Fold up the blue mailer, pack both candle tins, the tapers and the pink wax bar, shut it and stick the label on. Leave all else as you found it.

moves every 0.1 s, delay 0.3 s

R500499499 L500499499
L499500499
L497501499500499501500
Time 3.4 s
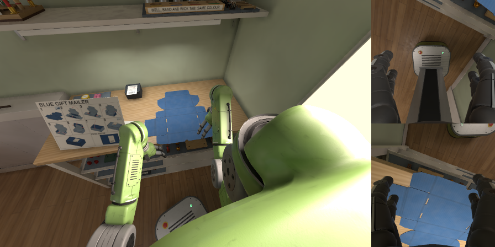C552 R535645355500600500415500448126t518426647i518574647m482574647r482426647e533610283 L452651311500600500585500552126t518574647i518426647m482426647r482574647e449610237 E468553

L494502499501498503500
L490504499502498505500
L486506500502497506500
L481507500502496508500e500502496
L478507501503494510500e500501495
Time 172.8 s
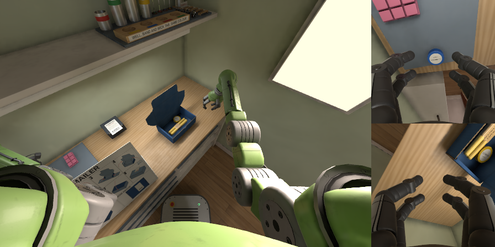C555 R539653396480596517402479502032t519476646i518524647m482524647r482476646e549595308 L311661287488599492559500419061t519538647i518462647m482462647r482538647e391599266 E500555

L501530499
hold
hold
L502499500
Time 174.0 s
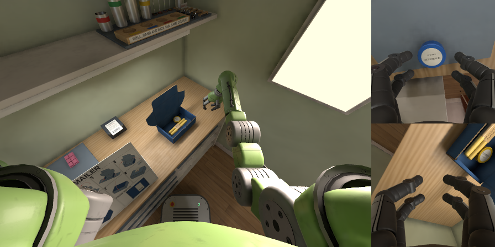C555 R539654396480597517402479502032t519476646i518524647m482524647r482476646e549595308 L302682278489599492560500420069t519543647i518457647m482457647r482543647e382601264 E500555

L502504499
hold
Li500499500
hold
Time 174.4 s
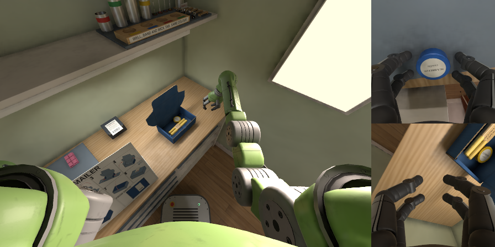C555 R539654396480597517402479502032t519476646i518524647m482524647r482476646e549595308 L302690279488599491560500420070t519543647i518457647m482457647r482543647e380602265 E500555

hold
L501499499t500495500i500505500m500505500r500495500
L501496499
L501485498t500495500i500505500m500505500r500495500
L501471499t500495500i500505500m500505500r500495500
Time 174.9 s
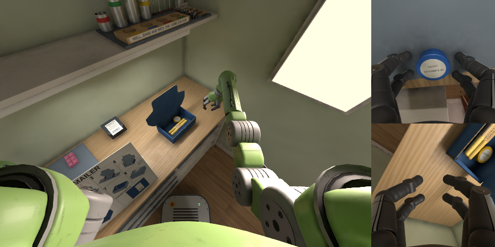C555 R539654396480597517402479502032t519476646i518524647m482524647r482476646e549595308 L302690279488599491560500420070t519543647i518457646m482457647r482543647e380602265 E500555

L502456499t500495500i500505500m500505500r500495500
L504449501t500495500i500505500m500505500r500495500
L511453508500501499500t500495500i500505500m500505500r500495500
L520463519500502499500t500495500i500505500m500505500r500495500e516497507
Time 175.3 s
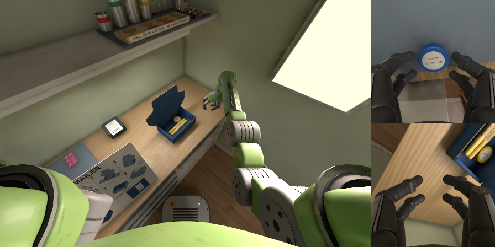C555 R539654396480597517402479502032t519476646i518524647m482524647r482476646e549595308 L302683279488599491560500420058t519536647i518463646m482463647r482537647e382601264 E500555

L530473529500503499500t500495500i500505500m500505500r500495500
L535479536499504499500t500495500i500505500m500505500r500495500
L538483539499504499500t500494500i500505500m500505500r500495500
L539483539499504499500t500494500i500505500m500505500r500494500
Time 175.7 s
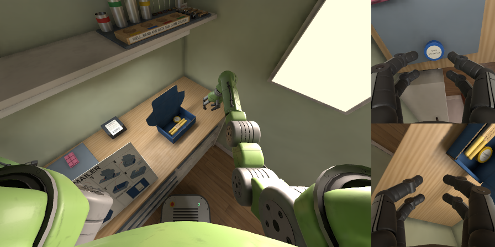C555 R539654396480596517402479502032t519476646i518524647m482524647r482476646e549596308 L307666284488599491559500419046t519530647i518468647m482469647r482532647e387599265 E500555

L539483539500504499500t500494500i500505500m500505500r500494500
L539482539500504498500t500494500i500505500m500505500r500495500
L539482539500504498500t500494500i500505500m500505500r500494500
L539483538499505499500t500494500i500505500m500505500r500494500
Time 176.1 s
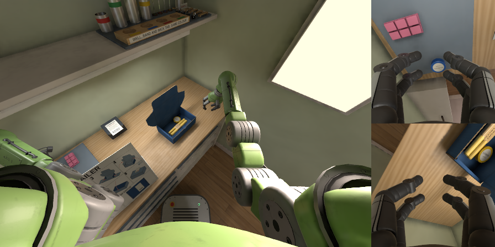C555 R539654396480597517402479502032t519476646i518524647m482524647r482476646e549596308 L322659299488599491554499416034t519523647i518474647m482474647r482526647e398600270 E500555

L540485536499505499500t500495500i500505500m500505500r500494500
L543488533499505499500t500495500i500505500m500505500r500494500
L548492527500506499500t500495500i500505500m500505500r500494500
L553497521500507499500t500495500i500505500m500505500r500494500
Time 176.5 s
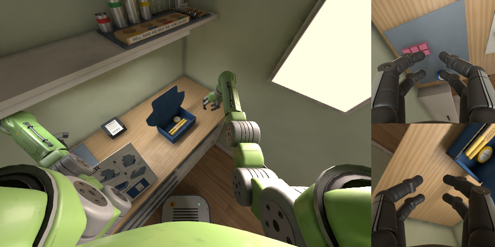C555 R538654396480597517402479502032t519476646i518524647m482524647r482476646e549596308 L338652315488599491548498413021t519516647i518479647m482480647r482519647e407598275 E500555

Re500498502 L555499517500507500500t500495500i500505500m500505500r500494500e530508497
L555499517499507500500t500495500i500505500m500505500r500494500
L555499517499508500500t500495500i500505500m500505500r500494500
L555500518500508499500i500505500m500505500r500494500
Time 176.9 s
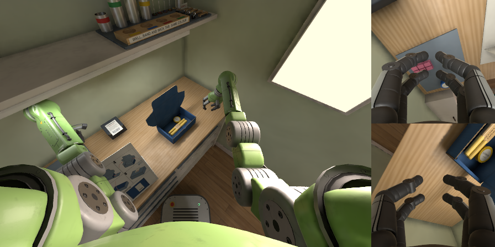C555 R538654396480597517402479502032t519476646i518524647m482524647r482476646e549596307 L357649326487599491541497409009t519510647i518485647m482485647r482512647e417598276 E500555

L554500518500508499500i500505500m500506500
L554500518499507499500i500505500m500506500
L555500517499507500500t500498499i500502499m500502499r500497499
L554500516499508500500t500495498i500506497m500506497r500492497
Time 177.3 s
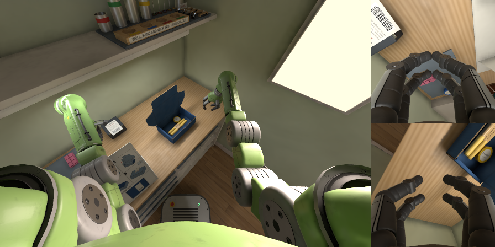C555 R538654396480597517402479502032t519476646i518524647m482524647r482476646e548595308 L379649333485599492531497405000t519505647i518490647m482491647r482506647e429599274 E500555

L553500515500509499500t500496498i500505497m500504497r500494497
L550501513500511499500t500496498i500506498m500506497r500493497
L546503508501515499500
L542503504501518499500
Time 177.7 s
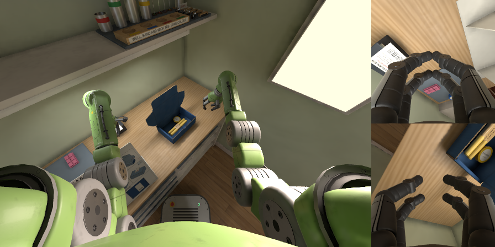C555 R538654396480597517402479502032t519476646i518524647m482524647r482476646e548595308 L401649340484598492520496402000t519504647i518492647m482492647r482505647e437600273 E500555

L540504501501520499500
L539504501501520499500r500495497
L539505501501520499500
L539504502501520499500
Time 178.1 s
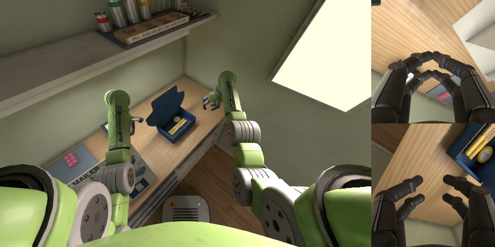C555 R538654396480597517402479502032t519476646i518524647m482524647r482476646e548595308 L419650344483598497498497400000t519504647i518492647m482492647r482505647e443602271 E500555

L538504501501520499500i500505498m500505498
L538504501501519499500t500497498
L539504501501519499500
L539504502501520499500i500504498r500495498
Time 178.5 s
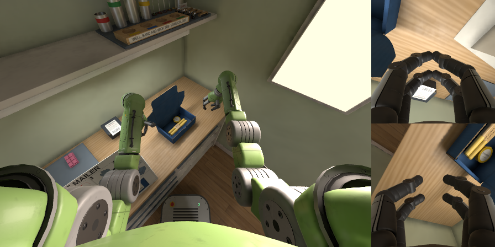C555 R538654396480596517402479502032t519476646i518524647m482524647r482476646e548595308 L435652345483599503470498405000t519504647i518492647m482493646r482505647e447605267 E500555

L537505506501519499500
L532507513501515499500m500504498
L524511528501509499500
L517515542501504500500
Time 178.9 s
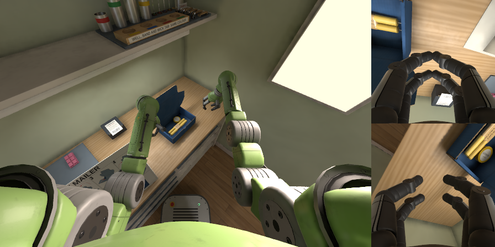C555 R538654396480596517402479502032t519476646i518524647m482524647r482476646e548595308 L451654346486599509445499417000t519505646i518492647m482493647r482505647e450607265 E500555

L514516550500502500500t500497499r500496498
L513517552
L513516552
L512517548502501500500
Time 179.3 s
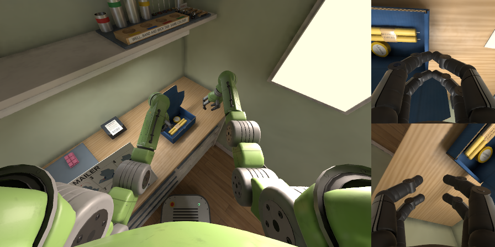C555 R538654396480596517402479502032t519476646i518524647m482524647r482476646e548595308 L461659359487599510435499424000t519505646i518492646m482492646r482505647e453608275 E500555

L508524535
L504533520t500498498
L501541507
L499543501
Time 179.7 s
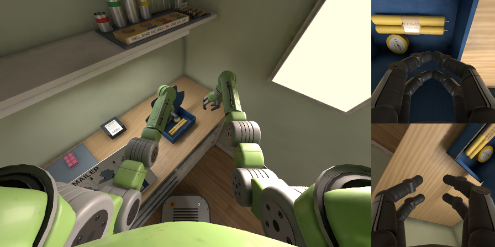C555 R538654396480596517402479502032t519476646i518524647m482524647r482476646e548595307 L467667379487599510434498425000t519505646i518492646m482492646r482505647e458605295 E500555

L498537498
L498527499
L499520499
L499516499
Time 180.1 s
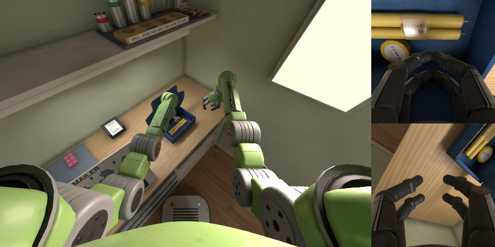C555 R538654396480596517402479502032t519476646i518524647m482524647r482476646e548595307 L468683383487599510434499425000t519505646i518492646m482492646r482505647e459608301 E500555

L499510498m500503498
hold
hold
hold
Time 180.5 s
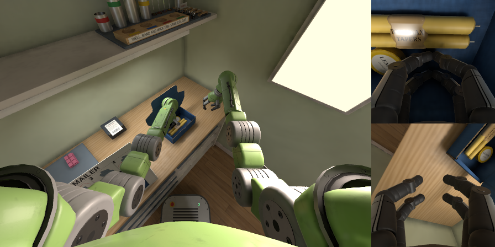C555 R538654396480596517402479502032t519476646i518524647m482524647r482476646e548595307 L467691383487599511434499425000t519505646i518492646m482492646r482505647e460610302 E500555

hold
L499500499i500503499r500497498
L498500499
Lt500496499i500504498m500505498r500496498
Lt500492497i500509496m500510496r500490495
Lt500489495i500515493m500516493r500484492
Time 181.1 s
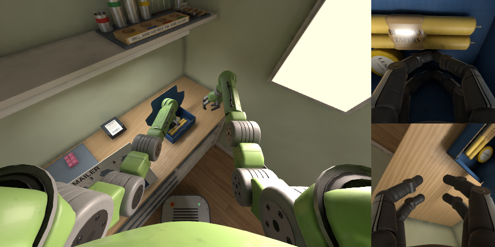C555 R538654396480596517402479502032t519476646i518524647m482524647r482476646e548595307 L467692383487599511434500425000t519505646i518493646m482492646r482505646e459611302 E500555

Lt500489495m500516493
L499493499t500491495i500514493m500514493r500486493
L499473499t500505500i500500499m500500499r500501499
L500452499t500522502i500478502m500477502r500525502
L500443497t500533501i500468501m500467501r500531501
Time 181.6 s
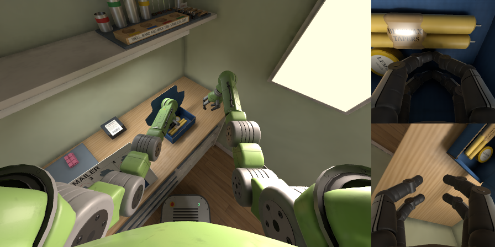C555 R538654396480596517402479502032t519476646i518524647m482524647r482476646e548595307 L467692383487599511434500425000t519504646i518493646m482493645r482504646e459611302 E500555

L498446491i500468501m500468501r500534501
L494459476499499500500t500519499
L490470462
L487478451499499500500
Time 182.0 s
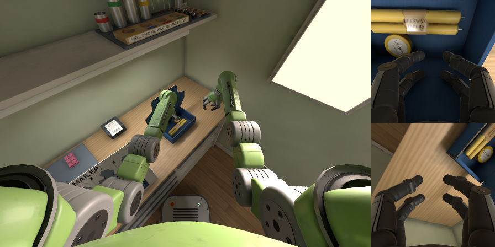C555 R538654396480596517402479502032t519476646i518524647m482524647r482476646e548595307 L467674382487598512434500425041t519529647i518472647m482472647r482526647e459607299 E500555

L486480447
L486482445499498500500e490506454
L486483447499497500500e490509458
L484485453499496500500
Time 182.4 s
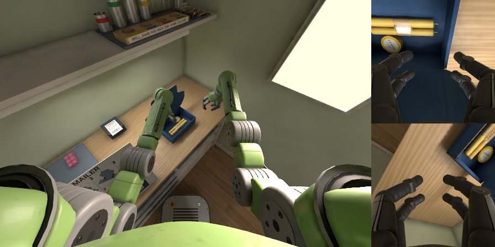C555 R538654396480596517402479502032t519476646i518524647m482524647r482476646e548595307 L463662367487598512435501424067t519541647i518459647m482459647r482542647e456607286 E500555

L480487463498493500500
L473491478498487500500
L468495490498482501500
L466496496498479501500
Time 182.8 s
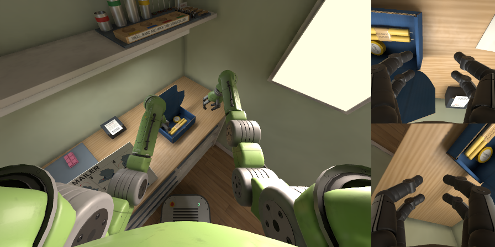C555 R538653396480596517402479502032t519476646i518524647m482524647r482476646e548595308 L456654348487598512438501422067t519542646i518459647m482458647r482542647e451609268 E500555

L466496497498479501500
L466496496498480501500
L466495496499480501500
L466495496499480501500
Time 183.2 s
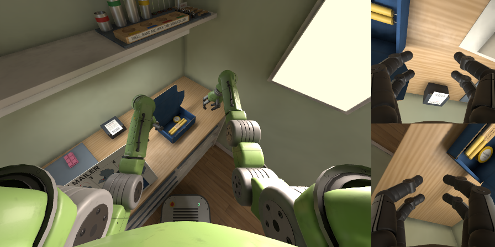C555 R538653396480596517402479502032t519476646i518524647m482524647r482476646e548595308 L443652344484599506459499409067t519542646i518459647m482458647r482542647e449606264 E500555

L466496496499480501500
L466496496499480501500
L467495497499480501500
L467495497499480501500
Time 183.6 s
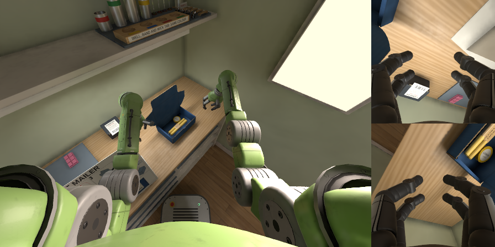C555 R538653396480596517402479502032t519476646i518524647m482524647r482476646e548595308 L429650343483599499487497401067t519542646i518459647m482458647r482542647e446605267 E500555

L465496495499481501500
L461497492500483501500
L458497490500487501500
L452498486500491501500
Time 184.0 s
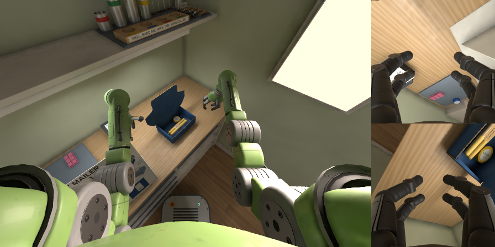C555 R538653396480596517402479502032t519476646i518524647m482524647r482476646e548595308 L416649342484598493515495401067t519542646i518459647m482458647r482542647e443602271 E500555

L448499483501494500500
L446500482501495500500
L446500482501496500500
L446500482501496500500
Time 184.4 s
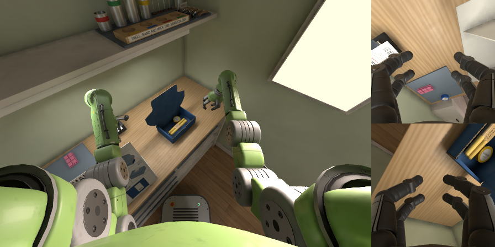C555 R538653396480596517402479502032t519476646i518524647m482524647r482476646e548595308 L397648338485598489532495405067t519542646i518459647m482458647r482542647e437601274 E500555

L446499482501495500500
L447499482501495500500
L447500482501496500500
L447500482502496500500
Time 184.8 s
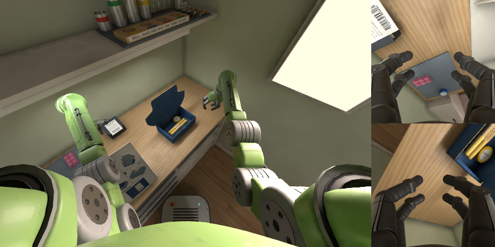C555 R538653396480596517402479502032t519476646i518524647m482524647r482476646e548595308 L375649331487599490538496408067t519542646i518459647m482458647r482542647e428601275 E500555

L447500481502496500500
L450502478501495501500
L454505473501496501500
L459509466501496501500
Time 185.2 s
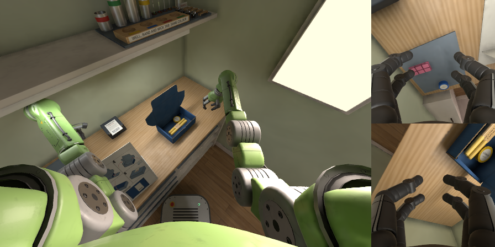C555 R538653396480596517402479502032t519476646i518524647m482524647r482476646e549595308 L353649324489599491545496411067t519542646i518459647m482458647r482542647e417600277 E500555

L462511461501496502500
L464513460501496502500
L464513460501497502500
L464513460500497501500
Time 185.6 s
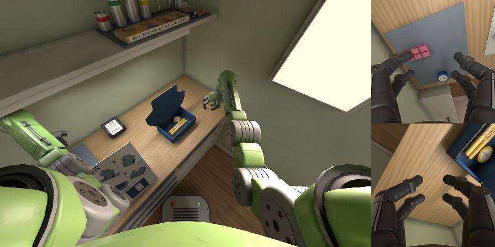C555 R538653396480597517402479502032t519476646i518524647m482524647r482476646e549595308 L334652312490599491550497414067t519542646i518459647m482458647r482542647e405599276 E500555

L463514459500496501500
L463514460501496502500
L465514461501496502500
L469517464500497502500
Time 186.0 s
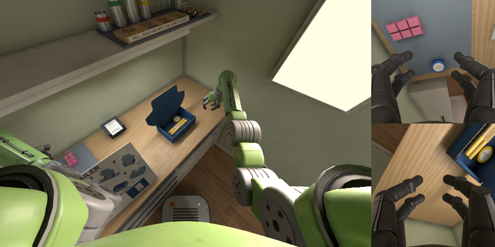C555 R538653396480596517402479502032t519476646i518524647m482524647r482476646e549595308 L319658296490599491555498416067t519542646i518459647m482458647r482542647e397600271 E500555

L474523471500497501500
L486534484
L496536495
L502525500
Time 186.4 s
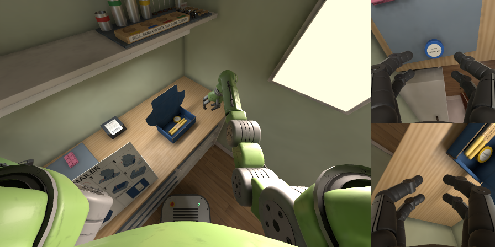C555 R539653396480596517402479502032t519476646i518524647m482524647r482476646e549595308 L304665281489599491559499420067t519542646i518459647m482458647r482542647e387599265 E500555

hold
hold
L502499500
L502502500
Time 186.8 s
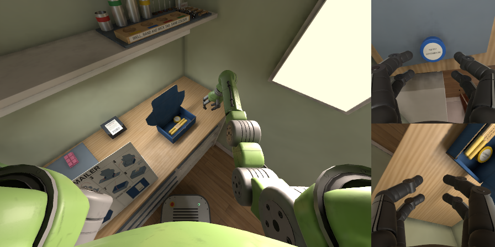C555 R539653396480597517402479502032t519476646i518524647m482524647r482476646e549595308 L302676278489599491560499420067t519542646i518459647m482458647r482542647e382600264 E500555

L502509500
L502516500501500501500
L502520499
L502520499
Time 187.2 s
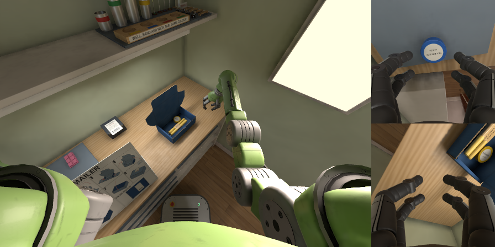C555 R539653396480596517402479502032t519476646i518524647m482524647r482476646e549595308 L302677279489599491560500420067t519542646i518459647m482458647r482542647e382601264 E500555

L502519499
L503517499
L502509499500501501500
hold
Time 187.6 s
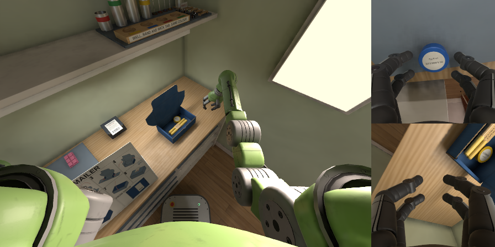C555 R539653396480597517402479502032t519476646i518524647m482524647r482476646e549595308 L302685279488599492560501420067t519542646i518459647m482458647r482542647e382603264 E500555

hold
L501499499
hold
hold
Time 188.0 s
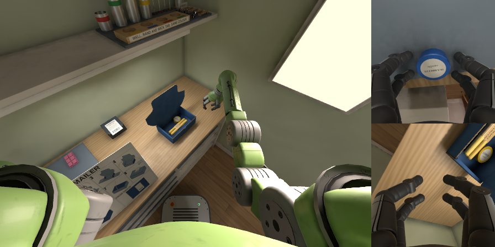C555 R539653396480597517402479502032t519476646i518524647m482524647r482476646e549595308 L302689279488599492559501420067t519542646i518459647m482458647r482542647e381604264 E500555

hold
hold
L503498499
hold
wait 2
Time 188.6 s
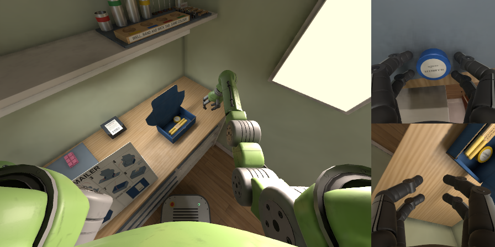C555 R539653396480597517402479502032t519476646i518524647m482524647r482476646e549595308 L302689279488599492560501420067t519542646i518459647m482458647r482542647e381604265 E500555

Lt500496500i500504500m500504500r500496500
Lt500495500i500505500m500505500r500495500
Lt500495500i500505500m500505500r500495500
Lt500495500i500505500m500505500r500495500
Lt500495500i500505500m500505500r500495500
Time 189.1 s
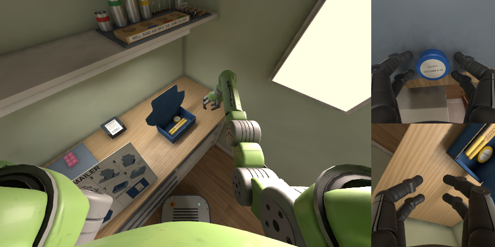C555 R539653396480597517402479502032t519476646i518524647m482524647r482476646e549595308 L303689279488599492560501420066t519541647i518459647m482459647r482542647e382604264 E500555

Lt500495500i500505500m500505500r500495500
Lt500495500i500505500m500505500r500495500
Lt500495500i500505500m500505500r500495500
Lt500495500i500505500m500505500r500495500
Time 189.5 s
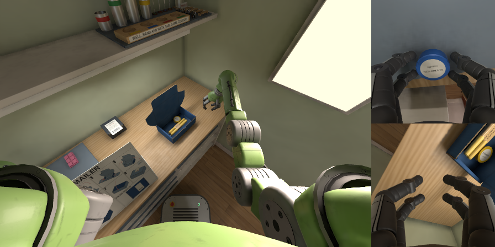C555 R539653396480597517402479502032t519476646i518524647m482524647r482476646e549595308 L303689279488599492560501420054t519534647i518465647m482465647r482536647e382604264 E500555

Lt500495500i500505500m500501500r500495500
Lt500499500i500502500m500502500r500498500
Lt500495499i500508498m500509498r500492498
Lt500491497i500515496m500516496r500486496
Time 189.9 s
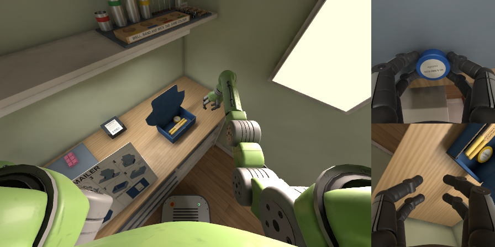C555 R539653396480597517402479502032t519476646i518524647m482524647r482476646e549595308 L303689279488599492560501420043t519529647i518470647m482469647r482531647e382604264 E500555

Lt500488497i500518495m500519495r500482495
hold
Lt499489497
Lt499490497i500515496m500516496r500484496
Lt499494498i500510497m500512497r500488497
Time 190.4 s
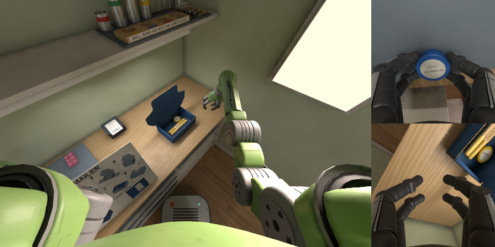C555 R539653396480597517402479502032t519476646i518524647m482524647r482476646e549595308 L303689279488599492560501420039t519527646i518472646m482470646r482529647e382604264 E500555

hold
L501494499
L501482499500499499500t500492498i500511497m500513497r500487497
L500468498t500491497i500513496m500515496r500485496
L500454498t500489497i500515496m500517495r500483495
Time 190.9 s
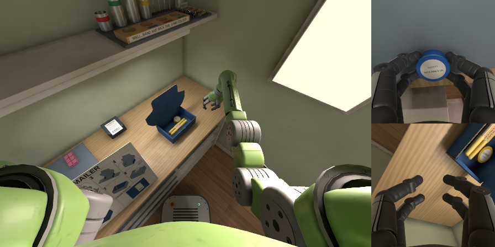C555 R539653396480597517402479502032t519476646i518524647m482524647r482476646e549595308 L303689279488599492560501420038t519527646i518473646m482471646r482529647e382604264 E500555

L504450501
L513455511500501499500
L523465521499503499500m500517496
L531474531499504499500
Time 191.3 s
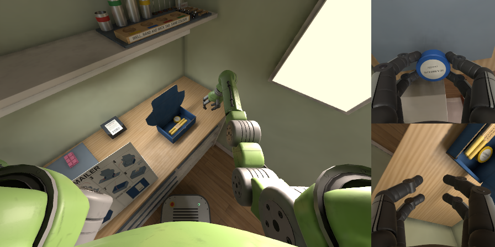C555 R539653396480597517402479502032t519476646i518524647m482524647r482476646e549595308 L303678279488599492560500420038t519527646i518473646m482471646r482529646e383602264 E500555

L536479537499504499500
L538482539500504499500
L538483539500504499500
L539483538499504498500
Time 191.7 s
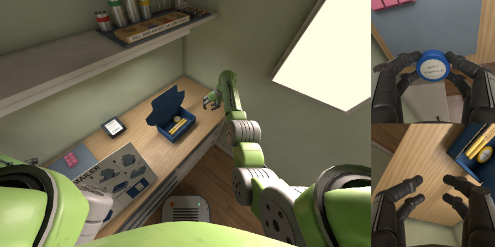C555 R539653396480597517402479502032t519476646i518524647m482524647r482476646e549595308 L310663286488599491558500418037t519526646i518473646m482471646r482529646e390600266 E500555

L539482539499504498500
L539482539500504499500e518496515
L539483538500504499500e517498515
Re500500502 L541485536500504499500e518496513
